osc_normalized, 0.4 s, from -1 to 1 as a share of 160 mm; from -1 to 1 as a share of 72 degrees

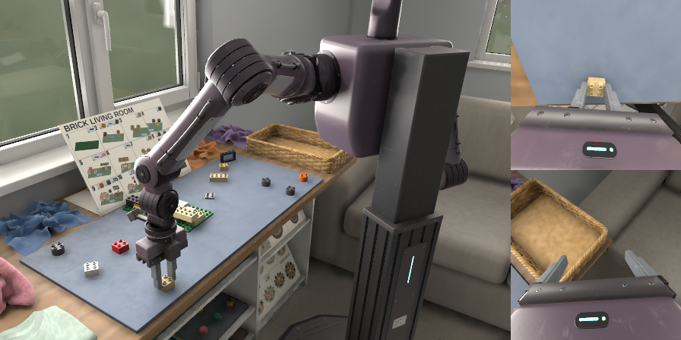R 450 -315 157, 65 -18 -74, -26 -96 1, 110. L 32 578 33, 0 0 -100, 41 -91 0, 31. Base. Camera -782 768 683, 81 -42 -41, -45 -89 3

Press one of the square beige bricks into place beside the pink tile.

[0.000, 0.000, 0.000, 0.000, 0.000, 0.000, -1.00, 0.100, -0.047, 0.090, -0.002, 0.000, -0.064, 1.00, 0.000, 0.000, 0.000]
